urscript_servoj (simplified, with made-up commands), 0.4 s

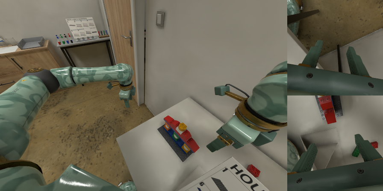R joints 121 46 -98 134 -108 103 3, 357 -162 995, 0 0 -100, 78 -62 0, 80. L joints 88 47 -88 101 112 -102 5, 508 236 855, 1 0 -100, 99 16 1, 52. Torso joints 264. Base. Camera 174 26 1301, 66 23 -71, 32 -95 0
right: servoj([2.1067, 0.8106, -1.7068, 2.3459, -1.8782, 1.7940, 0.0510])
right: rq_move(70)
left: servoj([1.5423, 0.8238, -1.5319, 1.7638, 1.9512, -1.7814, 0.0895])
left: rq_move(135)
set_torso([0.264])
set_base([0.000, 0.000, 0.0000])

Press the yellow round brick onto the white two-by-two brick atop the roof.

halt
